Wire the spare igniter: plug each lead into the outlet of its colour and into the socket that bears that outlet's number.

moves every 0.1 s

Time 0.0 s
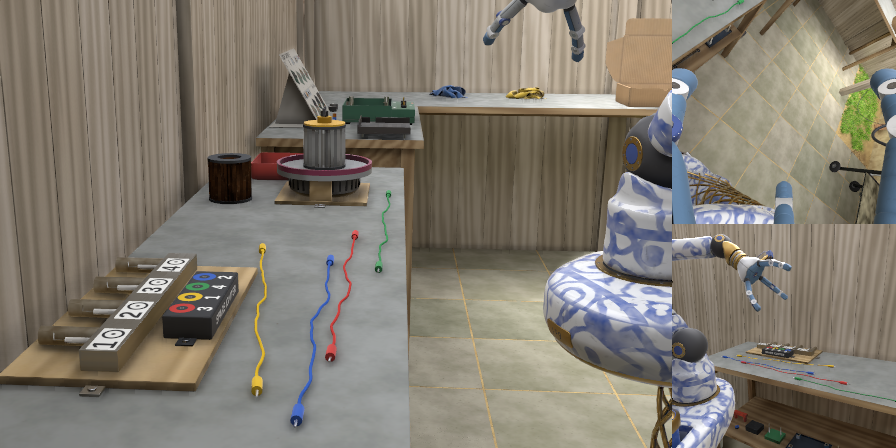C514 R581505593504558581596475513142t500418647i571541647m429541647e621483475

hold
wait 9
B502500495
B507501482
B514502464
B520503449
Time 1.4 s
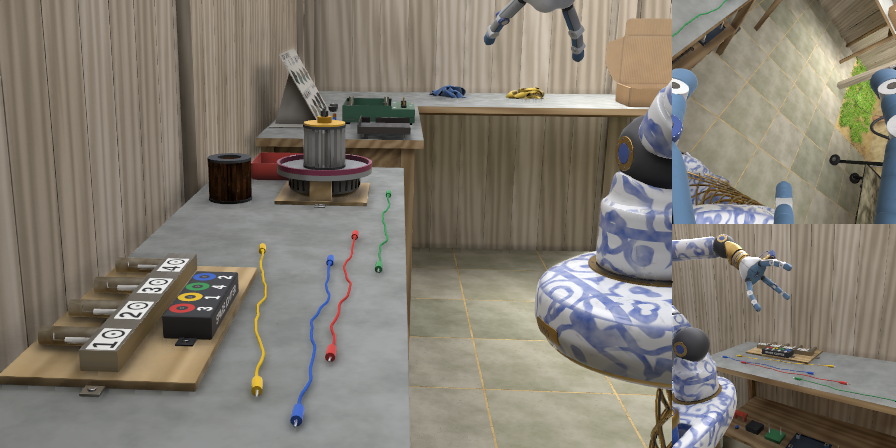C514 R581505595508558581596475508142t500418647i571541647m429541647e616483475

B524503438
B525503433
B525502433
B524502439
B519502451
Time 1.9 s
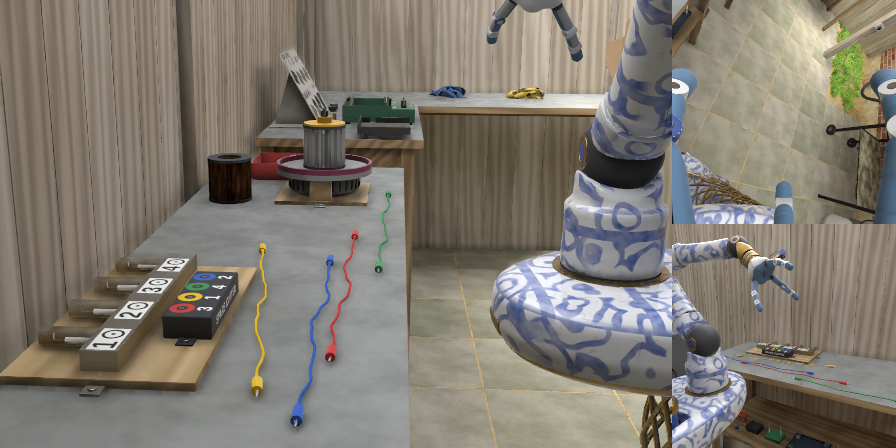C514 R584505600527558577596475486142t500418647i571541647m429541647e590483475

B513502467
B506501484
hold
hold
B500500500
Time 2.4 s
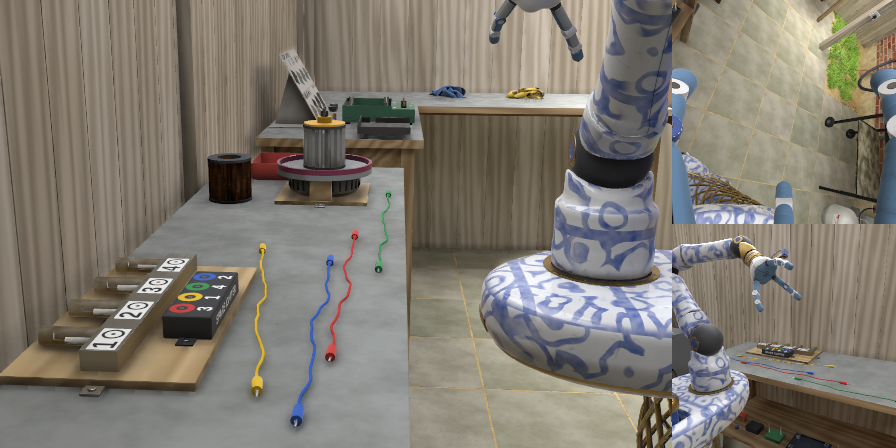C514 R585505601531558575595475480142t500418647i571541647m429541647e583483476

R497500501499499500500
R491502503498496501500
R481504506496493503500
R470506508493489504500
R457508510491484504500e523480525
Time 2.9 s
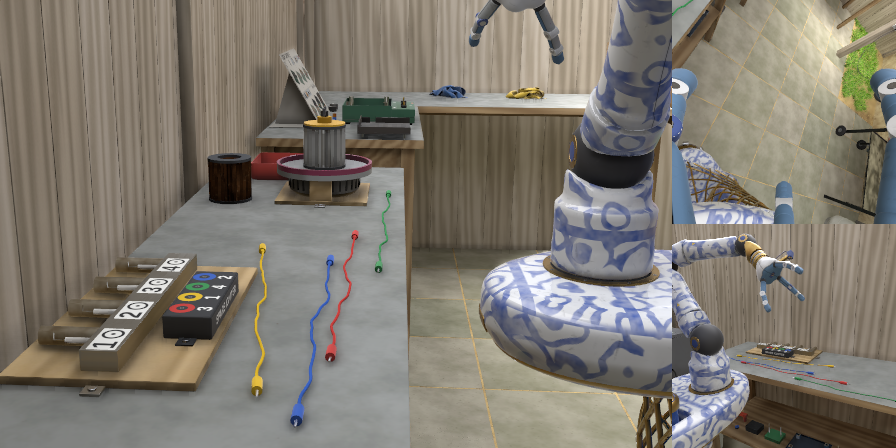C514 R577506603523563574597477490142t500418647i571541647m429541647e587479480

R445511508488480505500e527476533
R433514504486476506500e526475542
R422518498483473507500e522475550
R413521488481470506500e515476558
R405524476479468506500e505479564
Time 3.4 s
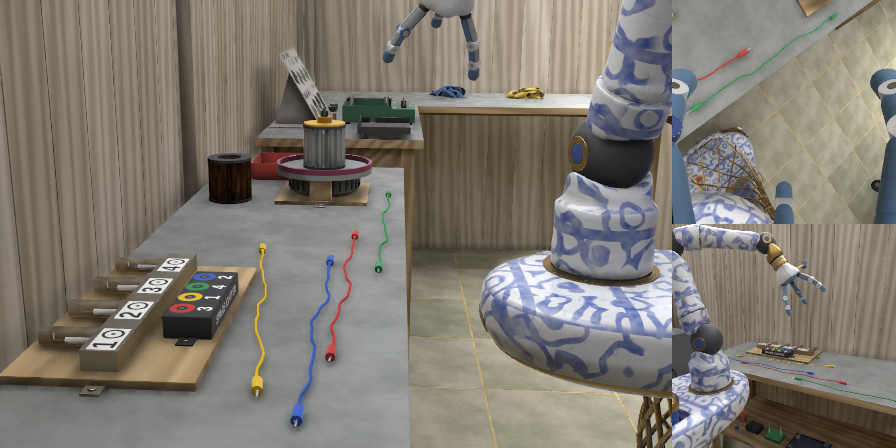C514 R535516601483584552590492542142t500418647i571541647m429541647e598466503

R401527462478466505500e493484566
R399530447477465504500e479490566
R403532431476465502500e466496561
R410535417476466501500e454503553
R420537405477467500500e445510542
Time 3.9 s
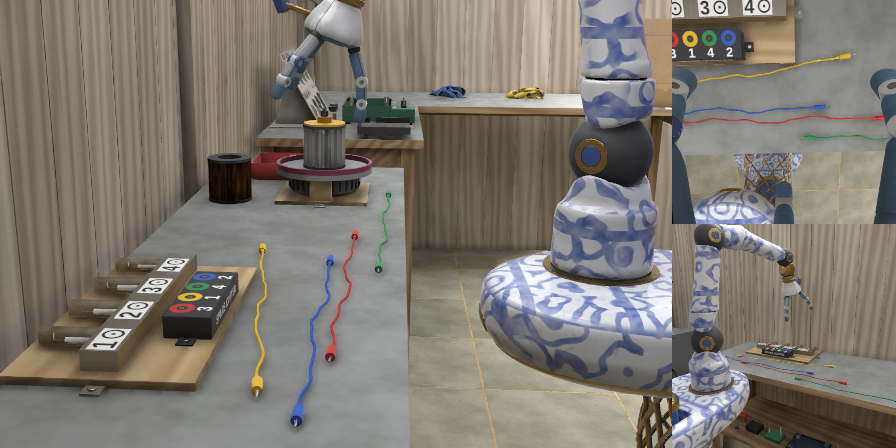C514 R485533566466594498551521584142t500418647i571541647m429541647e584462536

R432539396478468498500e439516529
R446539392478470497500e437521517
R460539391480472497500e438524505
R473537396482475496500e444526496
R485535403484479496500e450527489
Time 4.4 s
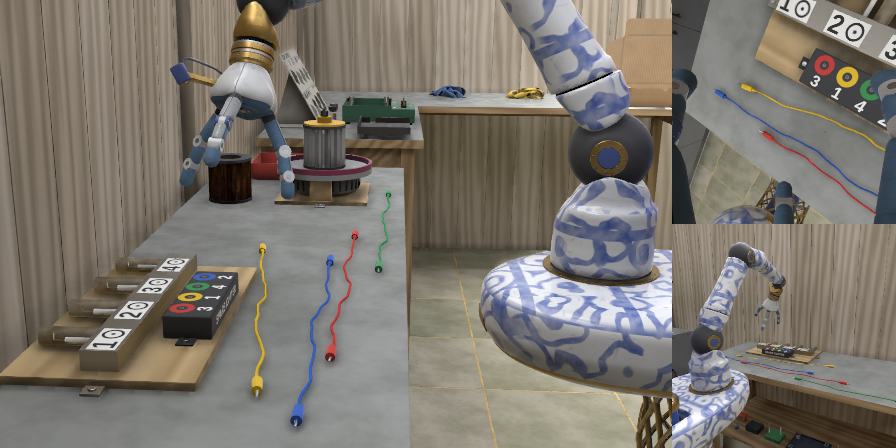C514 R463553510486587453510548587142t500418647i571541647m429541647e552473543

R494532415486482496500e459526485
R500526428489486496500e467523484
R503520444492489497500e475519485
R504515461494492498500e483513489
R503509478496496499500e491508494
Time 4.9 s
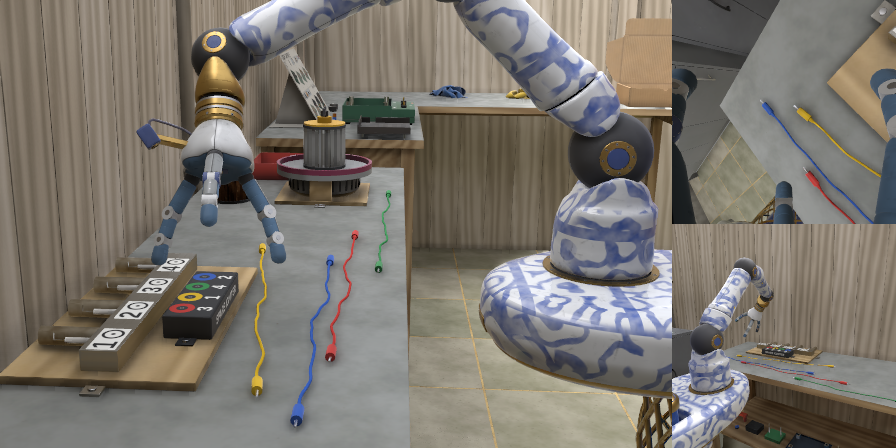C514 R464563480503580440496560580142t500418647i571541647m429541647e536485535

R501503491
R501500498
hold
hold
R503509500t500503500i498499500m502499500
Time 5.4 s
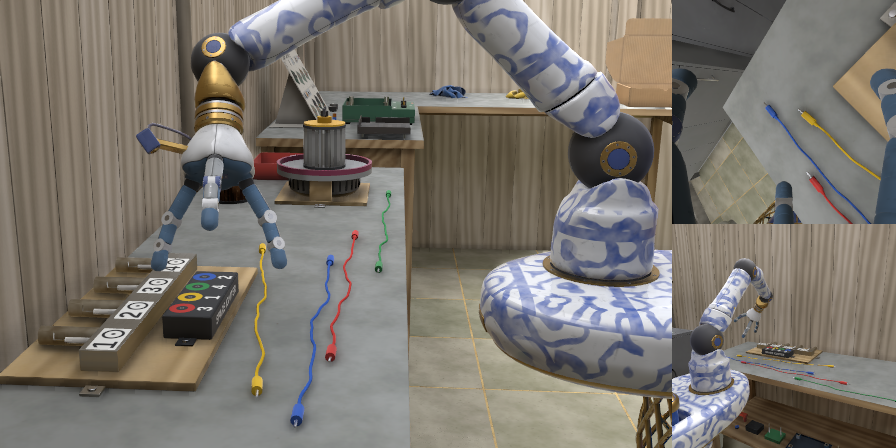C514 R464564478503579438496562579142t500418647i571541647m429541647e535485535

R505518499t500508500i493496500m507496500
R506522499500499500500t500512500i490494500m510494500
R507521499t500511500i490495500m509495500
R507522499t500508500i491495500m509495500
R507522499t500506500i491495500m509495500
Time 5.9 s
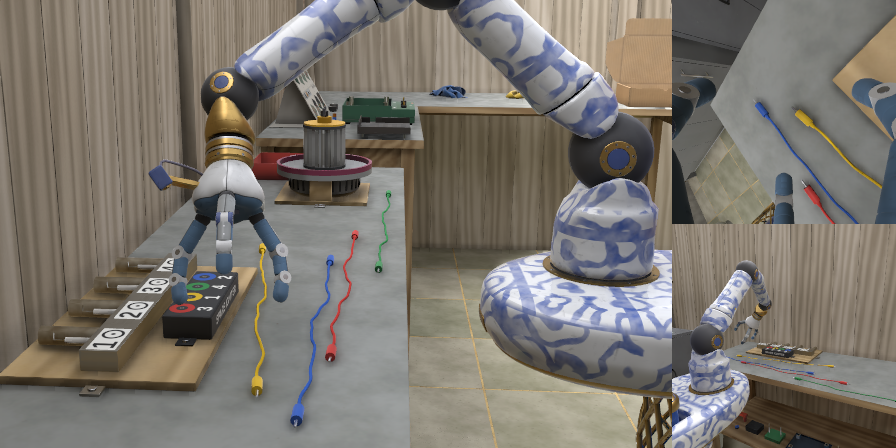C514 R467576477504579438495562579117t500433647i557533647m443533647e534487535

R507521499t500505500i491494500m509495500
R507521499t500505500i491494500m509495500
R507522499t500506500i491495500m509495500
R506522499t500507500i490495500m509494500
R507522499t500508500i490495500m510494500
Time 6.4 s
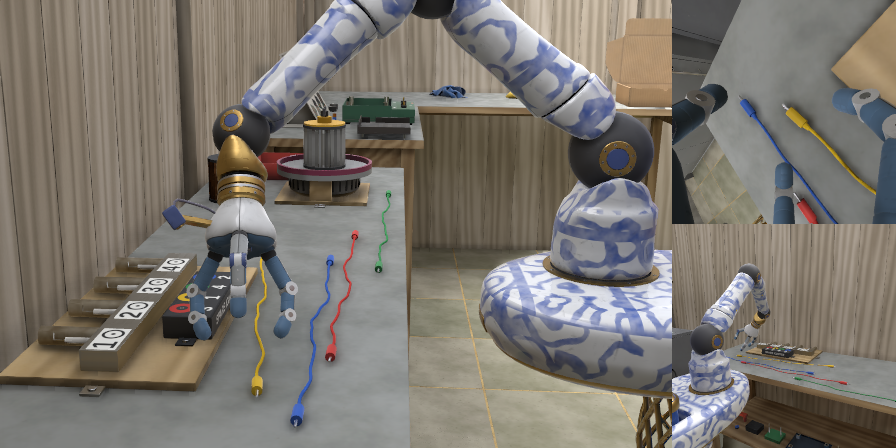C514 R471588477504579438495562579090t500443647i543525647m456525647e531490536

R507521499500499500500t500508500i490494500m510494500
R507521499t500509500i490494500m510494500
R506519499t500508500i489494500m511494500
R503511499t500510500i489494500m511494500
Rt500512500i495497500m506497500
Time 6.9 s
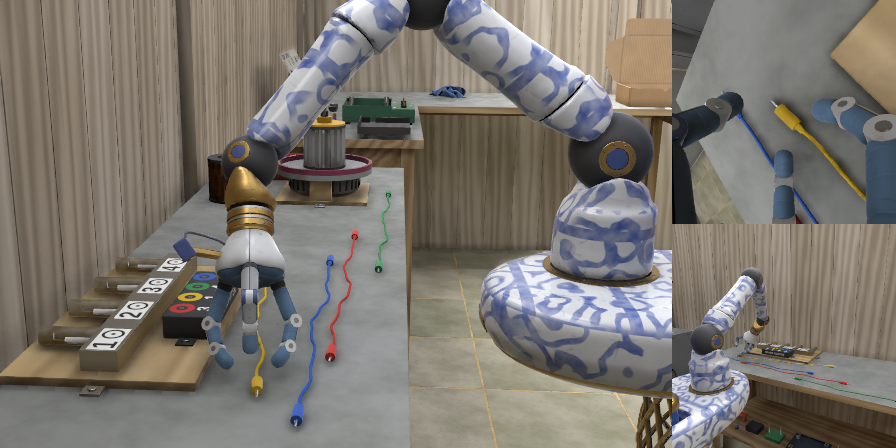C514 R473596476504579438494562578061t500454647i530518647m470517647e528494537

R501500500t500512500i495497500m505497500
Rt500513499m504498499
R500500500t500502499i495497499m505497499
Rt500506498i490494496m510494496
Rt500504500i498498500m502499500
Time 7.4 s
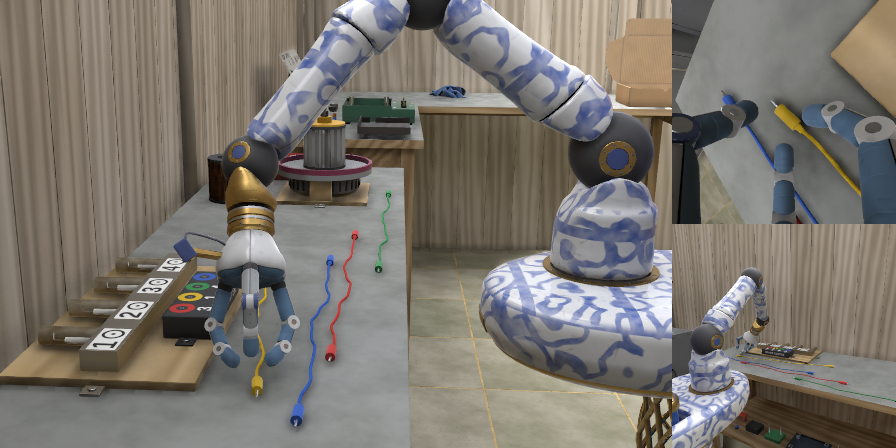C514 R474596476504579439494562579036t500469646i520512645m480512645e528494537

R501503501t500507501i498499501m502499501
R503507501t500503501i500500502m501500502
R504509501t500504500
R504509501i497498499m502499499
R502509501t500506498i493496497m506496497
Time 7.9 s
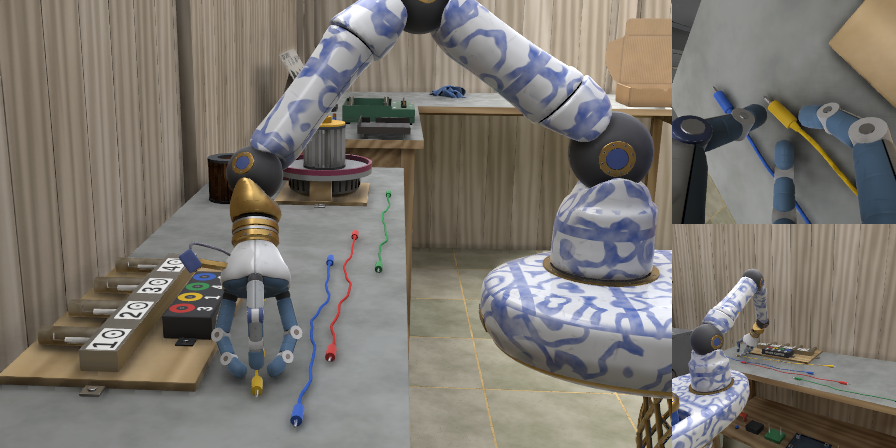C514 R475600476504579439494562579029t500476646i519511646m481511646e527495538

R501509500t500504500i497498500m502498500
R500508500t500504501m501499501
R500508500t500500501i499500500m500500501
Rt500505498i494498498m506498498
Rt500501500i502504502m499504502
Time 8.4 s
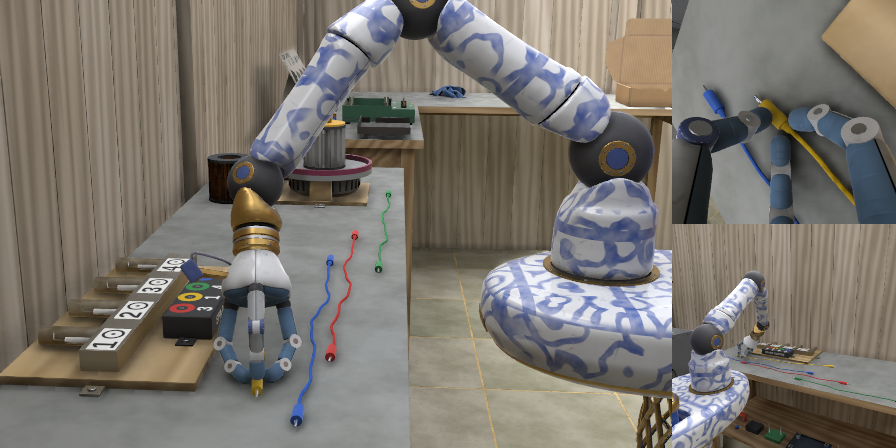C514 R475603477504579438494562578015t500481646i513504644m486504644e525497538

Ri503506503m498506503
R501502499i506508504m495508504
Rt500501500i503506503m498506503
R500503499t500502499i501503502m499503502
R499503500t500505498i497500500m503501500
R499504500t500508496i492498497m507498497
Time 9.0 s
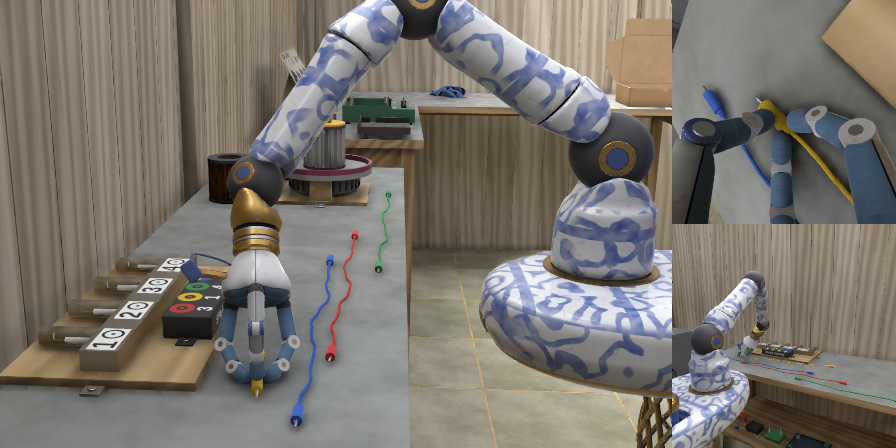C514 R475603477504579438494562578011t500484645i512504644m488504644e525497538

R500504499t500506498i494499498
R500504499t500503499i498501500m502501500
R500504500500500499500
R500505501495500499500
R500505501489500499500
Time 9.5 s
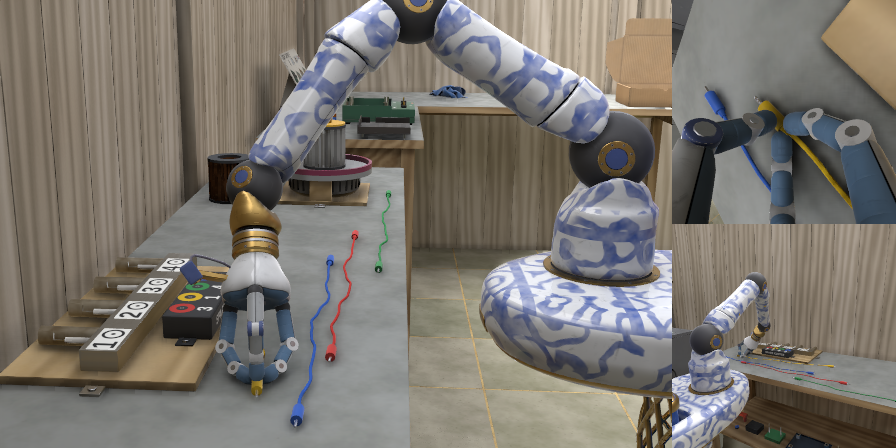C514 R475604477505575434494566575007t500484645i509502643m491503643e525499540

R501504501485500498500
R500503501485500498500
R500502500489500499500t500503499
Ri498502500m502502500
Rt500503500i497502500m503501500
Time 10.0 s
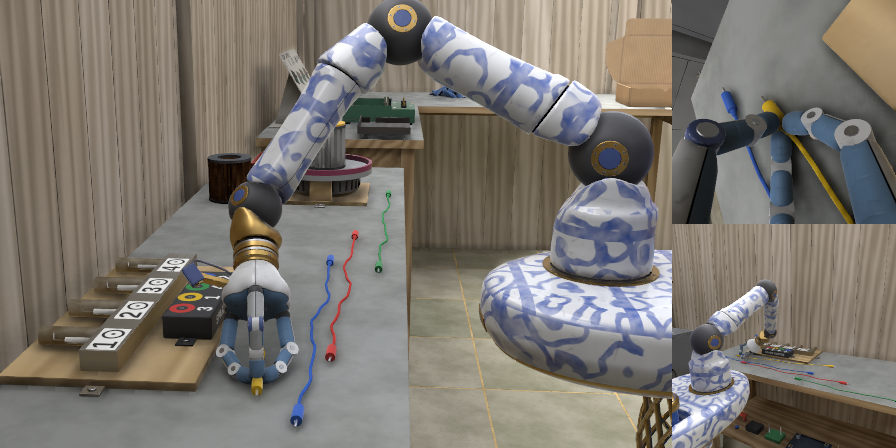C514 R475604477506562422496578562005t500487644i509502643m491502643e522506551

Rt500503499i496501499m504501499
Rt500504499i495500499m505500499
Rt500502499i497502500m503501500
R500500499
R500499499i497501500
R500498500
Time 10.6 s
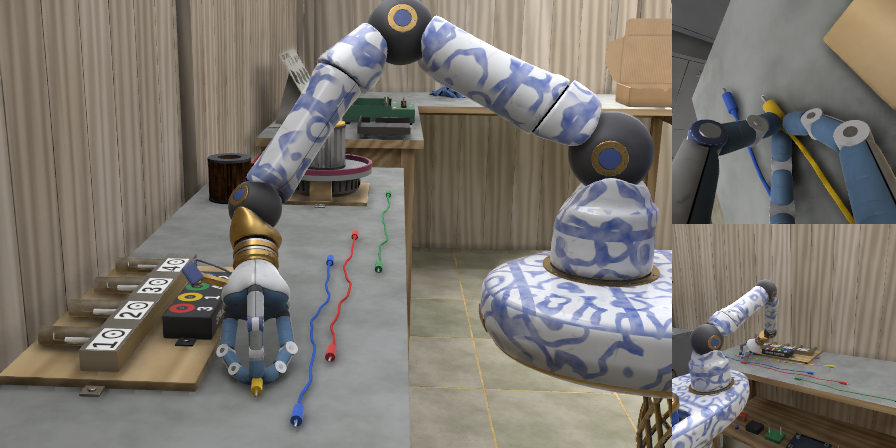C514 R475603477506562422496578562005t500488644i509503644m491503644e522506551

R501497500t500503499i496500498m505500498
R500496500t500503499i494499497m506498497
R500493500t500504499i493498497m507498497
R500491500i492497496m508497496
R500489500t500504499i491497496m509497496
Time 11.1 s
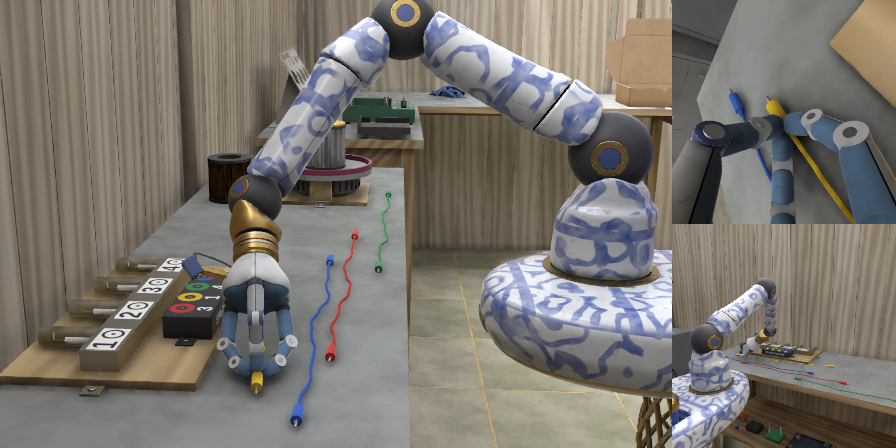C514 R475601477506562422496578562002t500492644i509503644m491503644e523504551

R500488500i491496495m509496495
R500491500t500504498
Rm510496495
R500499500i491496495
hold
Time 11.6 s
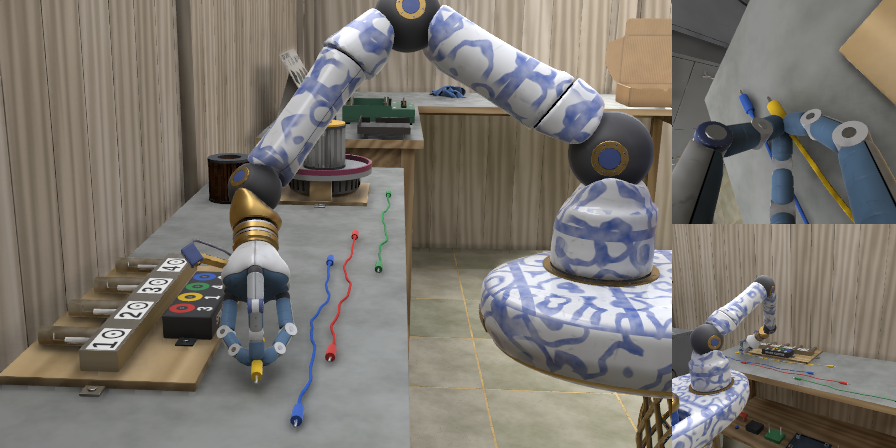C514 R475597477506562422496578562001t500492644i508503644m492503644e524502550

R500498500
R498489503502500502500
R496476507505499505500
R495464509512497510500
R494458510519495515500
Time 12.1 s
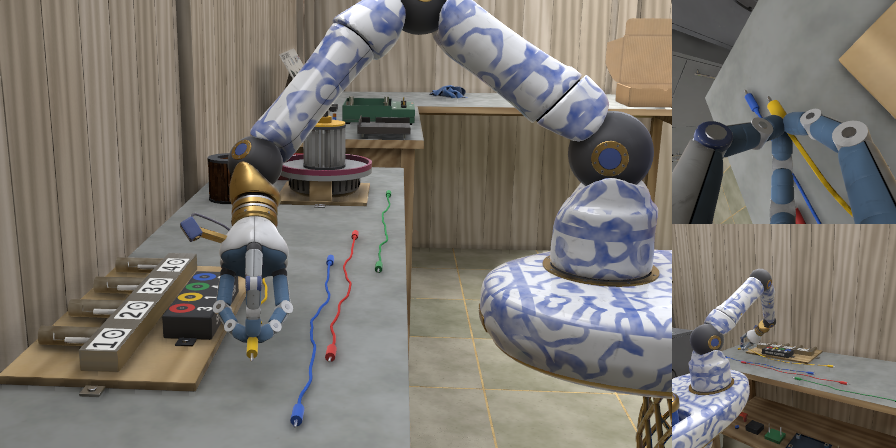C514 R473589479503569428489572568001t500492644i509503644m492503645e530493547

R492456512524493518500
R490456514526492519500
R487459519527491518500
R485463523527491516500
R483465525528490514500
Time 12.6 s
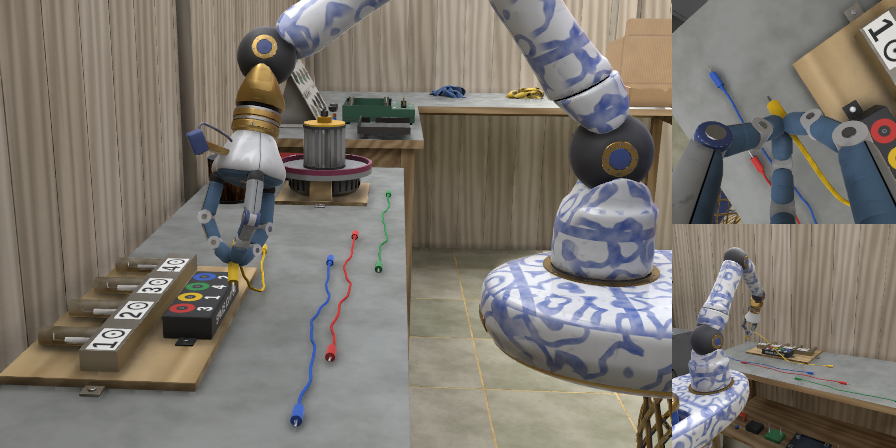C514 R467568489484592464461528588001t500492644i509503644m492503645e548475531

R482467526529490513500
R481478528530490511500
R479490532531490509500
R477502534531490507500
R477510534531490506500
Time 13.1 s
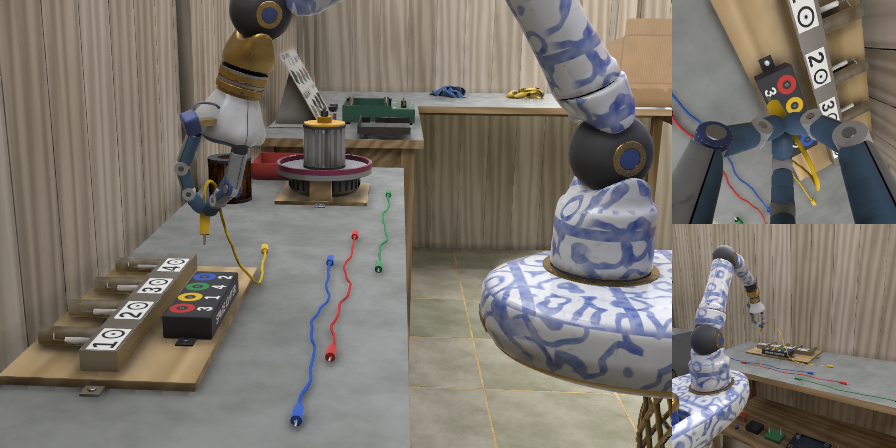C514 R458558504470595505446479581001t500492644i509503644m492503645e550474522

R479522531528491504500
R483533527524493503500e479517484
R488536519515496502500e481516489
R493532512506498501500
R497527506
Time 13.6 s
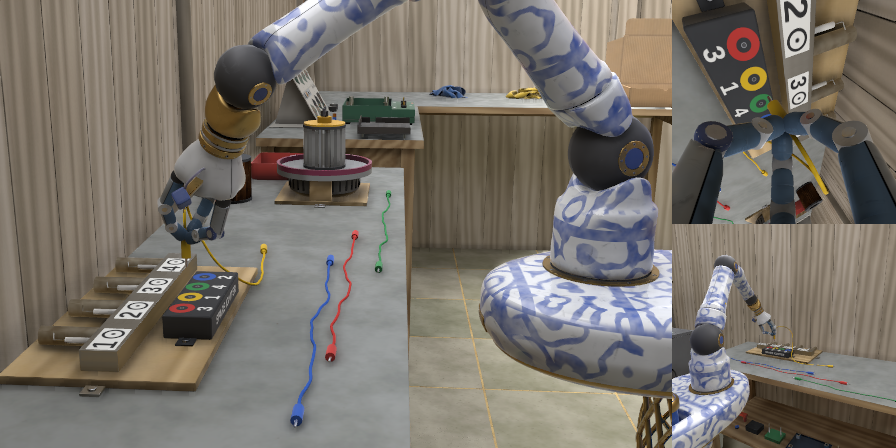C514 R449573519463586536439449560001t500492644i509503644m492503645e541482515

R499522503
R500514501
hold
hold
hold
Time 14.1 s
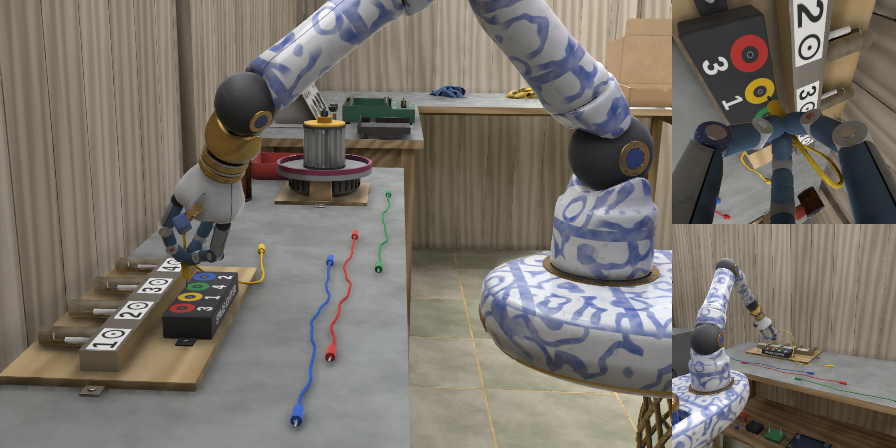C514 R449579519463586536439448560001t500492644i509503644m492503645e539484514

hold
hold
R501502500
R502504499
R503505499
R503505499
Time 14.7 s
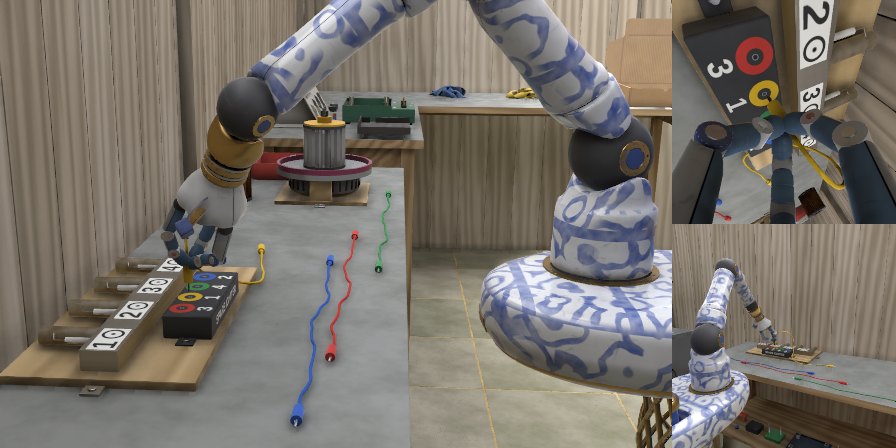C514 R449581519463586536439448560001t500492644i509503644m492503645e539484514

R501505500
R500504501
R500504502
R500503503
R500503502
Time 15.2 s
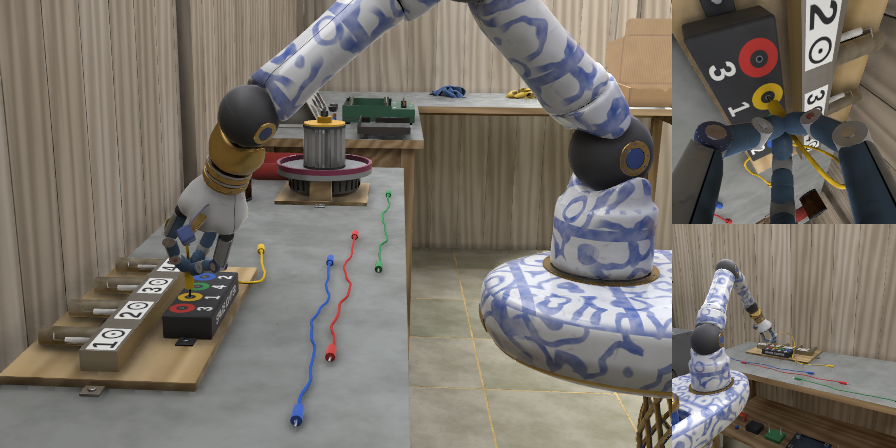C514 R449583520463586536439448560001t500492644i509503644m492503645e538485513

R500503500
R500503499
R500503499
hold
hold
hold
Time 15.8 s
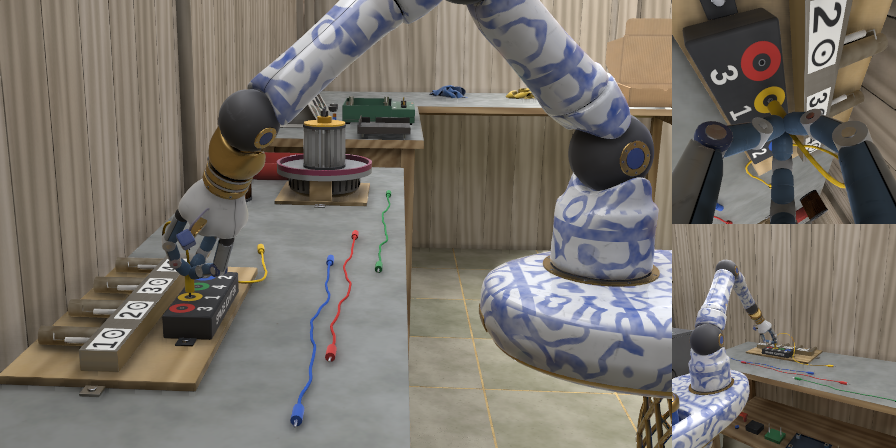C514 R449584519463586536439448560001t500492644i509503644m492503645e538485513

R500500501495500495500t500503499i491497496m508497496
R499500502490500490500t500502499i492498496
R497501504487500487500i493498497m507498496
R497501503488500487500t500501500i494499498m506498497
R499503501492500492500t500500501i495499498m505499498
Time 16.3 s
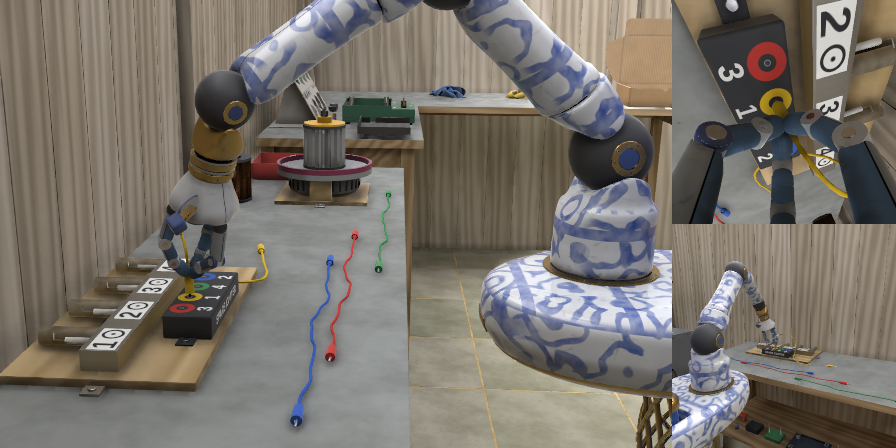C514 R449584520475594524433465566001t500492644i508503644m491503645e533488523

R500504500496500497500m505499498
R501504500t500501500i495499498
hold
R500500500
Rt500501499m506498498
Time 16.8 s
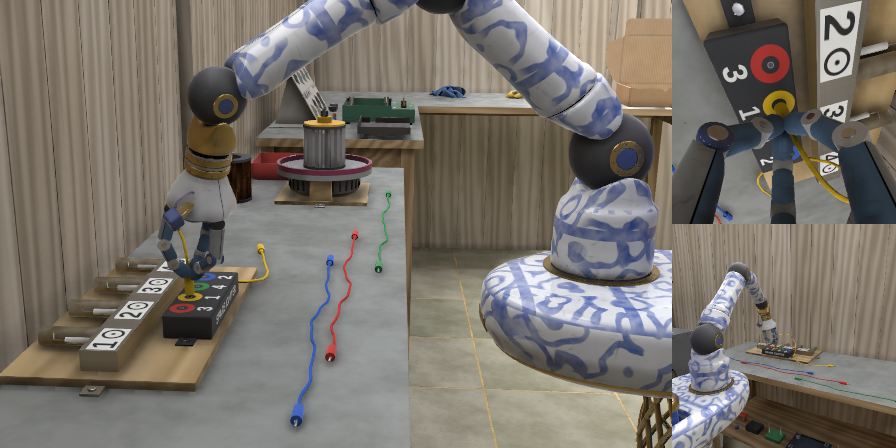C514 R449585520480596519431472567002t500492645i509503645m491504645e533488525

Rt500502499i494498498m506498497
Ri493497497m507497497
hold
Rt500502499
R500501500t500503499
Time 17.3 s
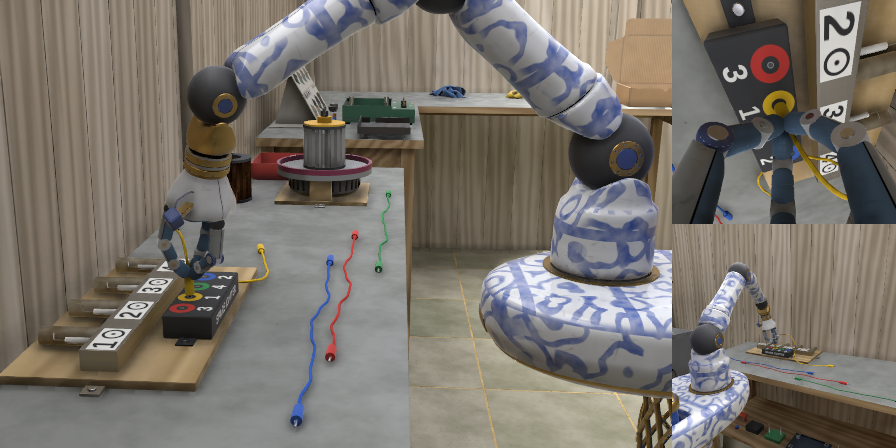C514 R449585520480596519431472567001t500492645i508503645m491503645e533488525

R500503500
R500506500t500501499i494499497m506498497
R500508500t500501499
R500509500
R500508500i494498498
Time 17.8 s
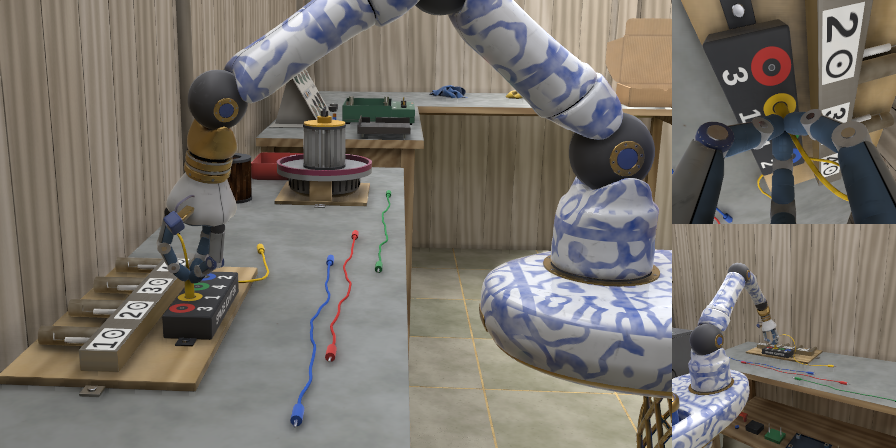C514 R449586520479596519431472567002t500492644i509503645m491504645e532489524

R500509500
hold
hold
hold
hold
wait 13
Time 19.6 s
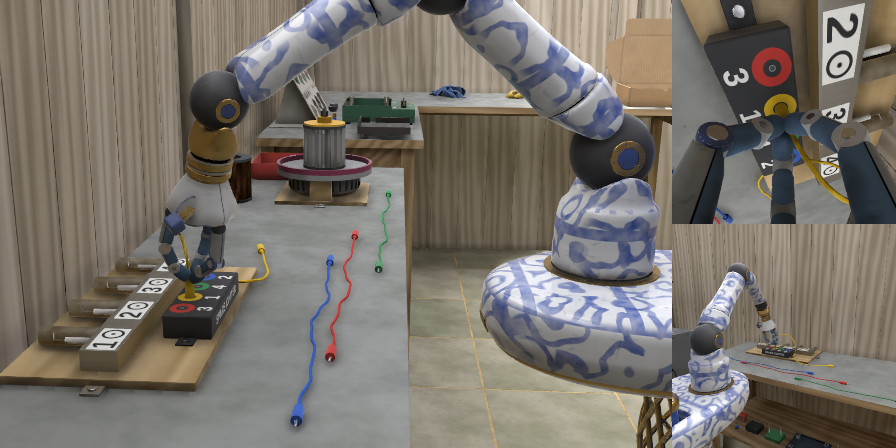C514 R449586520479596519432471567002t500492644i508504645m491504645e532489524

hold
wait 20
R500507501500500500500m506498498
R500505501t500498501i498500500m503500500
R499503502t500494502i503503501m497503501
R499502502t500493502i505504501m496503501
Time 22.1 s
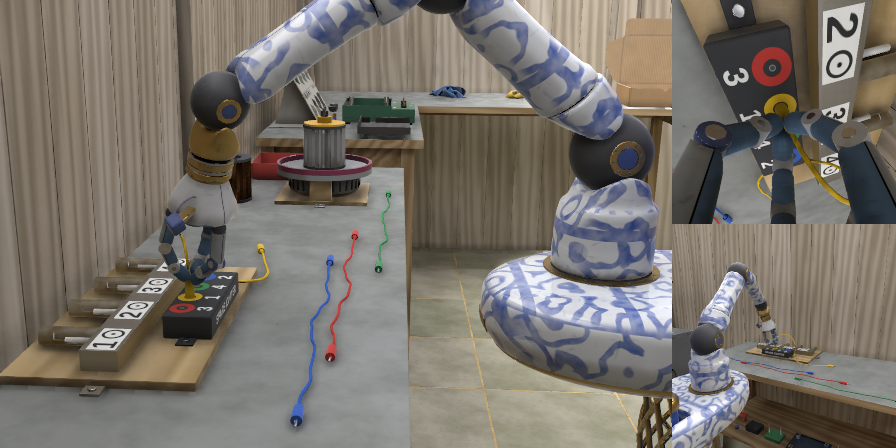C514 R449586520479596520432471567006t500489646i510504645m490505646e533488524

R499500501t500491501i509507501m492506501
R500495500t500497501i505505502m496503501
R506487494t500495500i505504501m495504500
R512479488501499500500i502501500m497502500
R518467486502495499500t500496500i502501500m497502500
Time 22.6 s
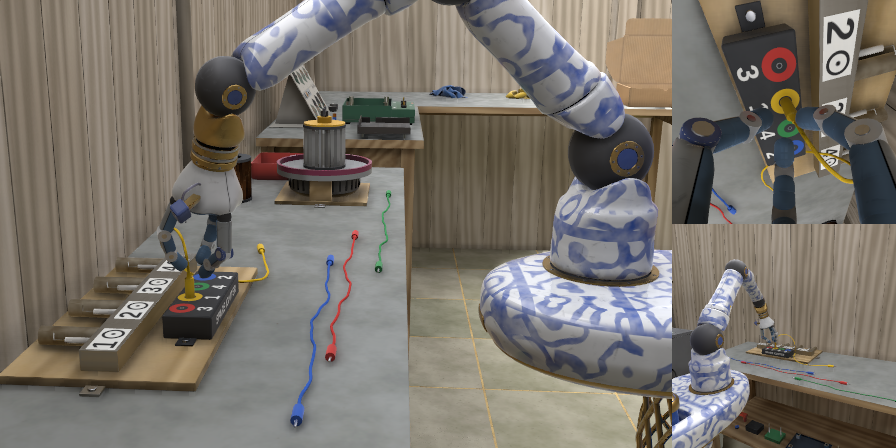C514 R451581518479596520431471567022t500481646i517510647m483510646e535485523

R521460489505489497500
R518460502508481494500t500498500i502501500m498501500
R513467515511474492500t500498500i502501500m498501500
R508483529511471490500t500498500i502501500
R506496537512471489500t500498500i502501500m498501500
